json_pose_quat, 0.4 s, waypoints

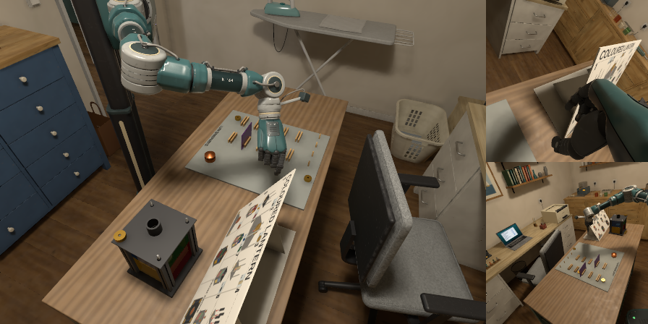R 467 -570 182, -1 0 -100, 0 -100 0, 30, tips 15 16 125, 15 78 126, 6 43 74, -10 40 66, -22 39 59. Base. Camera 289 -1145 769, 10 71 -70, 99 -13 2
{"arm": {"position": [0.467, -0.570, 0.182], "rotation": [0.000, 1.000, -0.002, -0.003], "gripper": 0.030, "thumb": [0.015, 0.016, 0.125], "index": [0.015, 0.078, 0.126], "middle": [0.006, 0.043, 0.074], "ring": [-0.010, 0.040, 0.066], "little": [-0.022, 0.039, 0.059]}, "base": [0.000, 0.000, 0.000]}

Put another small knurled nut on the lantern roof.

{"arm": {"position": [0.602, -0.506, 0.129], "rotation": [-0.001, 0.983, 0.182, -0.001], "gripper": 0.031, "ring": [-0.010, 0.040, 0.065], "little": [-0.021, 0.039, 0.059]}}
